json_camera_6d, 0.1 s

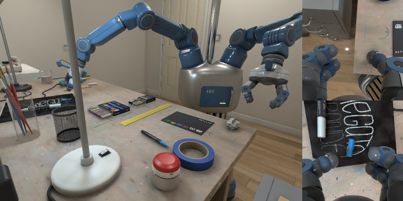R -411 -71 828, -46 87 17, -41 -38 83, 43, tips 0 -34 108, 15 32 110, -15 32 110. L 360 -4 536, -32 94 -9, -79 -21 57, 44, tips 0 34 116, 15 -32 117, -15 -33 117. Camera 304, 2 -94 -33
{"right": {"position": [-0.411, -0.071, 0.828], "rotation": [-0.786, -0.313, -0.533, -0.413, -0.377, 0.829], "gripper": 0.043, "thumb": [0.000, -0.034, 0.108], "index": [0.015, 0.032, 0.110], "middle": [-0.015, 0.032, 0.110]}, "left": {"position": [0.360, -0.004, 0.536], "rotation": [-0.518, -0.254, -0.817, -0.793, -0.214, 0.570], "gripper": 0.044, "thumb": [0.000, 0.034, 0.116], "index": [0.015, -0.032, 0.117], "middle": [-0.015, -0.033, 0.117]}}

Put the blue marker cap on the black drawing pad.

{"right": {"position": [-0.396, -0.108, 0.823], "rotation": [-0.771, -0.347, -0.534, -0.437, -0.322, 0.840], "gripper": 0.044, "thumb": [0.000, -0.034, 0.108], "index": [0.016, 0.033, 0.109], "middle": [-0.015, 0.033, 0.110]}, "left": {"position": [0.361, -0.004, 0.536], "rotation": [-0.518, -0.254, -0.817, -0.793, -0.214, 0.570], "gripper": 0.044, "thumb": [0.000, 0.034, 0.116], "index": [0.015, -0.032, 0.117], "middle": [-0.015, -0.033, 0.117]}}
